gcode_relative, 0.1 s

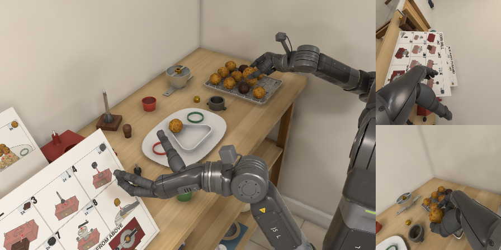R 489 -276 131, 69 33 -64, 43 -90 0, 24, tips 15 19 124, 15 73 125, 6 43 65, -10 41 58, -21 40 52. L 432 386 270, 97 -20 14, -24 -90 37, 96, tips 15 12 123, 21 -106 124, 4 -106 125, -13 -107 122, -28 -104 102. Base. Camera 45 801 772, 44 -66 -61, -84 -54 -1

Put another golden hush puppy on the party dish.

T1 G91 G1 X5.8 Y24.0 Z-0.6 A0.1 B-0.2 C-0.9 S9.6
T1 M100 (middle) 0.0 1.0 -1.5
T1 M100 (little) -0.5 1.0 -0.8
T2 G91 G1 X0.2 Y0.3 Z-0.2
